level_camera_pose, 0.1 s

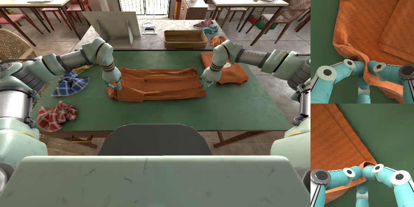R 317 513 438, 3 100 -1, 50 -2 -87, 1, tips 0 -9 143, 7 4 143, -7 4 143. L -232 489 410, -4 100 -1, 26 2 97, 3, tips 0 15 143, 7 1 142, -7 -1 142. Base. Head 0 58. Camera 1372, 0 85 52, 100 0 0
R579628360503600499550498413001t500500500i500500500m500500500 L442622352496600499526502597003t500500500i500500500m500500500 B500500500 E500500

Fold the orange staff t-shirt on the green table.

R579628359503600499550498413025t500522485i472484474m528484475 L442622352496600499526502597023t500478487i470512475m529514475 E499499
